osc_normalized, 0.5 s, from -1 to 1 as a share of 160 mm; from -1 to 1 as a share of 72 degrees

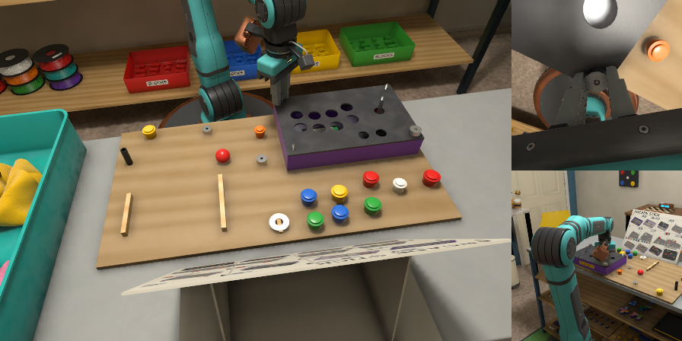R 467 29 87, 0 0 -100, 40 -92 0, 22. Camera 1074 -308 610, -61 25 -75, 45 89 -6

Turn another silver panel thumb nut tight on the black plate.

[0.003, -0.001, -0.002, 0.001, 0.002, 0.743, 0.32]
